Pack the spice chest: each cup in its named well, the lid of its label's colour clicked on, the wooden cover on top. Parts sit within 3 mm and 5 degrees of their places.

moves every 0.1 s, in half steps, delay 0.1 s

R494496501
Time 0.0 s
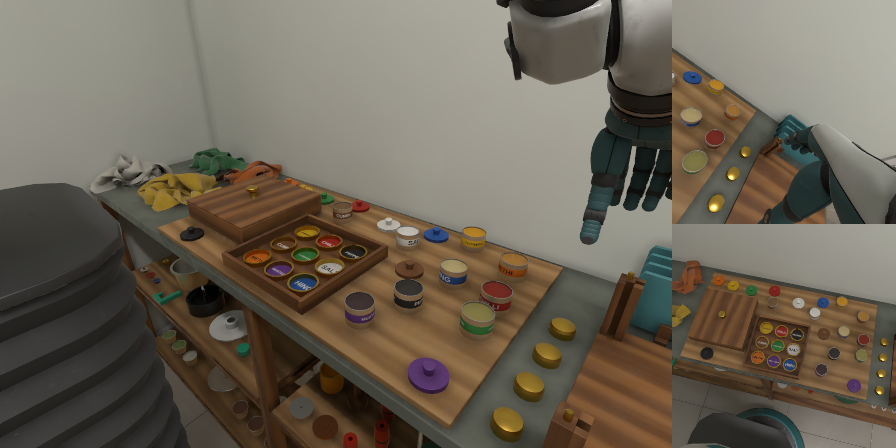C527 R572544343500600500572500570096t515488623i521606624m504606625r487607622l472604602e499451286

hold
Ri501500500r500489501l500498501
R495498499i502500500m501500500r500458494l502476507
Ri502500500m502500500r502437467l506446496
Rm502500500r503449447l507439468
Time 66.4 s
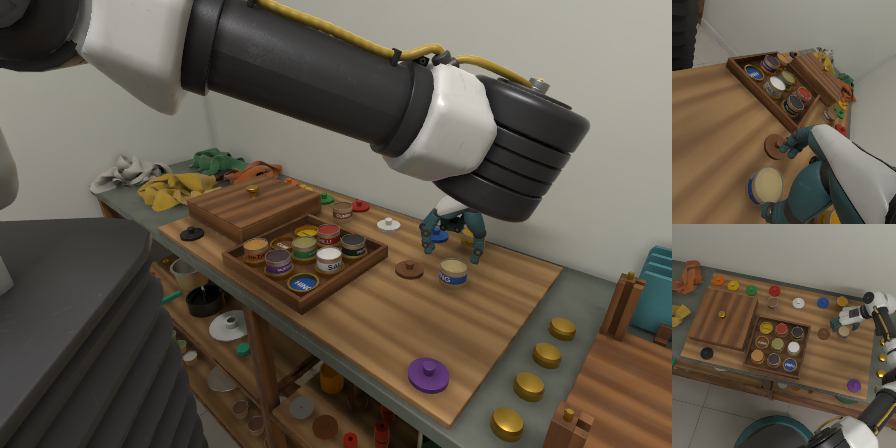C527 R552591401500600500415500553067t515505625i524587625m506588626r490540566l479539560e531520327

R501498497
hold
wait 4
R495494499
hold
hold
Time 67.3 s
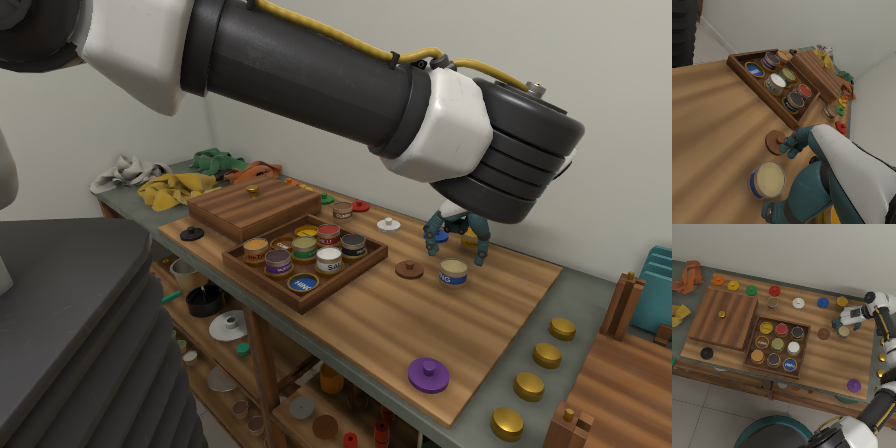C527 R552591401500600500415500553067t515505625i524587625m506588626r490540566l479539560e531520327

hold
R499512498t500504500i500495500m500495500
R499526498
R497530499t500504500i500495500m500495500
R497524499t500504500i500495500m500495500
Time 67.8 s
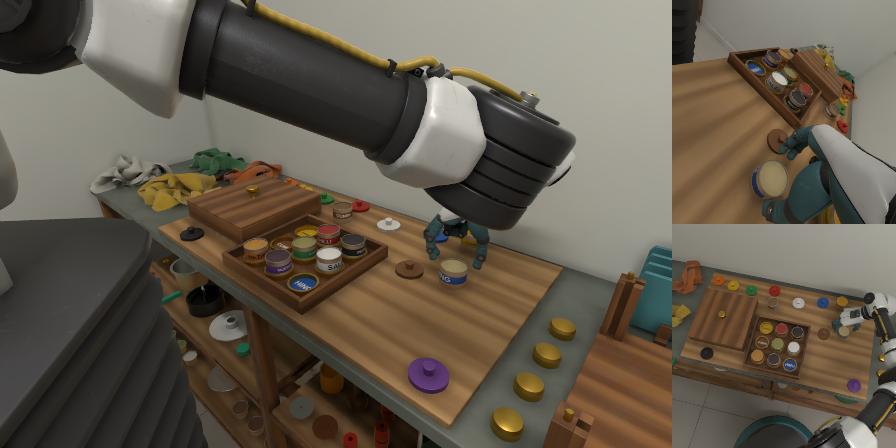C527 R552595401500600500415500553060t515509625i524583625m506583626r490540566l479539560e529524329

R497516499t500504500i500495500m500495500
R497508499t500504500i500495500m500495500
Rt499504500i500495500m500494500
R496498498t499504500i500495500m500494500
Rt500504500i500495500m500494500
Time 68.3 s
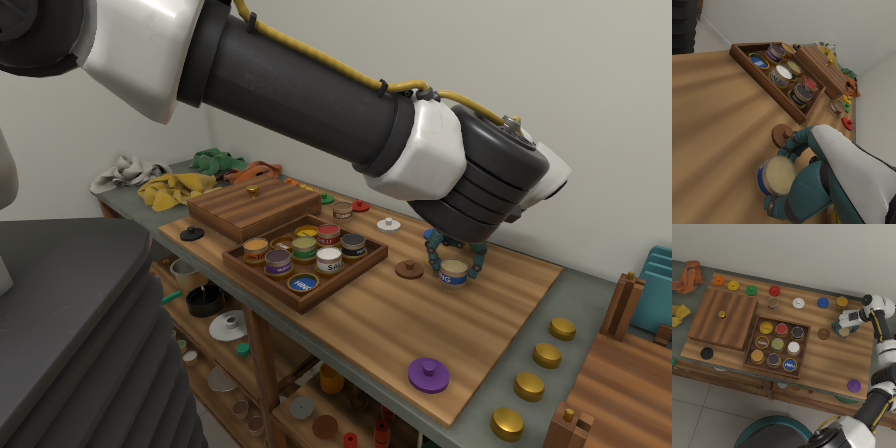C527 R552599401500600500415500553047t515514625i524576625m506576626r490540566l479539560e528526331

Rt500501500i500499500m500499500
Rt501509499i500497499m500497498r500500499l500500499
Rt501517497i499494498m500494497r500500497l501500497
Rt502522496i499491498m500491497
Rr500500497l501501497
R496492498i499489498m500489497r500500497l501501497
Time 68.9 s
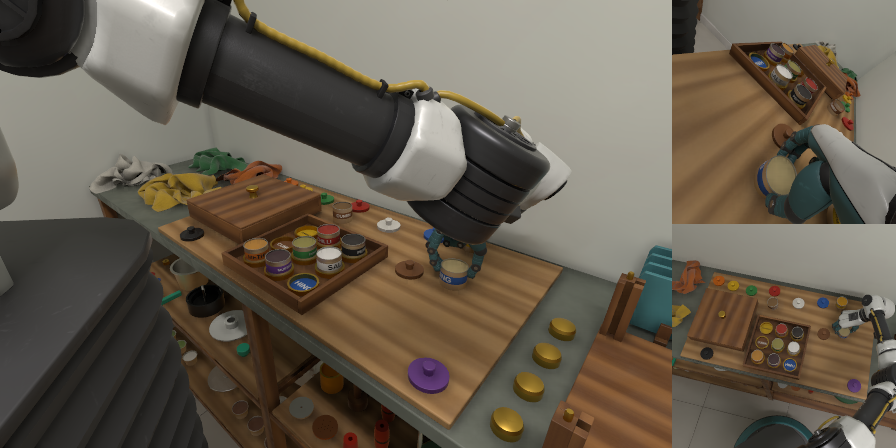C527 R552599401500600500415500553043t515516624i524575625m506574625r490540563l479539557e528526331

R496478498r500500497
R496458500t501520496r500500497l500500498
R489438509
R477428516500498500500r500501497l500500498
R455432530
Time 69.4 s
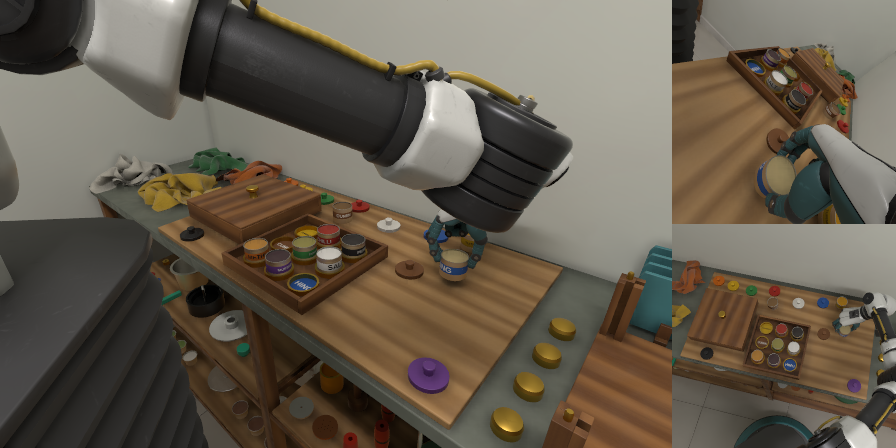C527 R550588403500600500415500553043t515516624i524574625m506573625r490540559l479540553e532519327

R434446545
R418468550500504500500r499501498l500501499
R410486548501510502500
R403496540501516502500
R403498528500522500500
